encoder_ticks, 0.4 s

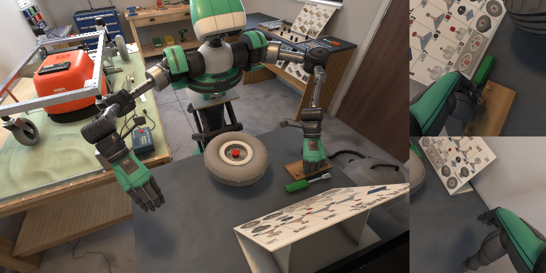R joints 76 65 -44 74 89 -78 -25, 584 -436 194, 0 0 -100, 89 46 0, 95, tips 15 -8 124, 21 102 126, 4 102 125, -12 103 122, -27 100 104. L joints 97 47 -103 92 65 -40 24, 617 155 29, 12 9 -99, -84 54 -5, 4, tips 15 -33 124, 16 -60 125, 7 -43 74, -10 -40 66, -21 -39 60. Torso joints 232. Base. Camera 939 -349 690, -70 20 -69, 34 94 -7
2911,2791,1548,2888,3057,1163,1769,95,15,-8,124,21,102,126,4,102,125,-12,103,122,-27,100,104,3150,2580,875,3098,2790,1593,2321,4,15,-33,124,16,-60,125,7,-43,74,-10,-40,66,-21,-39,60,232,0,0,2048

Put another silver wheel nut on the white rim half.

2911,2791,1548,2888,3057,1163,1769,95,15,-9,124,21,102,125,4,102,125,-12,103,122,-28,102,104,3150,2580,875,3098,2790,1593,2321,1,15,-34,124,16,-56,125,7,-43,74,-10,-40,65,-21,-39,59,232,0,0,2048
